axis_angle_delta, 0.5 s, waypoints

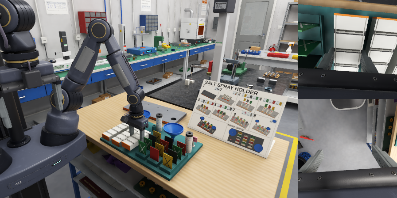R 376 -29 381, 0 0 -100, 0 100 0, 110. L 298 407 48, 0 0 -100, -100 -1 0, 55. Base. Camera 869 -176 601, -60 70 -39, 76 65 0

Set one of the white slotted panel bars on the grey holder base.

right position: 0.0 -0.1 0.0; rotation: 0.67 -0.75 0.02 0.1
left position: -1.2 4.5 11.0; rotation: 0.15 0.05 -0.99 0.9; gripper: 4.5
base: 0.0 0.0 -0.1
